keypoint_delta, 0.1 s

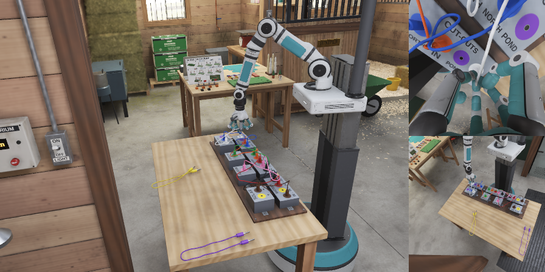R 186 807 1786, 0 100 0, -3 0 100, 1, tips 0 -12 147, 26 -8 109, 4 5 145, -5 5 145, -26 -8 108. Base. Camera 891, -2 42 91, 100 5 0

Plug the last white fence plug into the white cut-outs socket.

R499499500501500504501500495t500504497i500500500m493491494r510493495l500500500 B500500500
